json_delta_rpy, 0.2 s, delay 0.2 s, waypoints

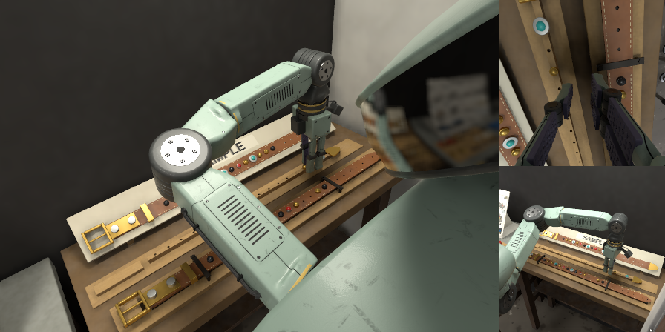R 620 -298 59, -1 0 -100, -98 18 1, 23. Base. Camera 139 205 576, 67 -44 -60, -60 -80 -8

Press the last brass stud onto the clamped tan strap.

{"arm": {"position": {"x": 40.3, "y": -21.6, "z": -17.7}, "rotation": {"roll": -0.2, "pitch": -0.5, "yaw": 0.0}}, "base": {"forward": -0.3, "left": 0.0, "turn_left": 0.0}}
